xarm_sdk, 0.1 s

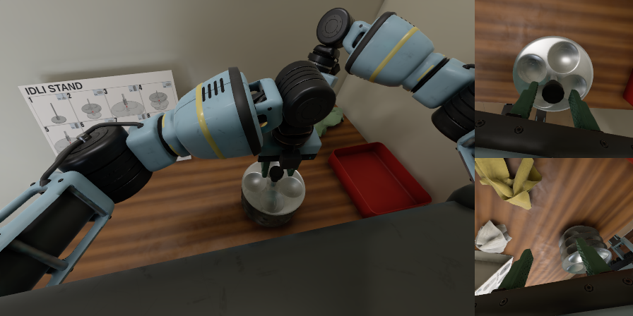R 545 -265 205, -23 33 -92, -81 -59 -1, 70. L 368 -153 194, 1 -1 -100, -15 -99 1, 50. Base. Camera 156 -15 562, 58 -12 -80, -20 -98 0
right.set_servo_cartesian([544.7, -265.0, 204.6, -179.4, 23.7, -53.4])
right.set_gripper_position(542)
left.set_servo_cartesian([368.3, -153.0, 193.8, 179.6, -0.8, -8.4])
left.set_gripper_position(388)
base.move(0.0, 0.0, 0.0)

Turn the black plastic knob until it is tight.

right.set_servo_cartesian([544.8, -264.9, 204.6, -179.4, 23.7, -53.4])
left.set_servo_cartesian([368.9, -152.7, 193.5, 179.5, -0.7, 16.4])
base.move(-0.2, 0.2, 0.0)
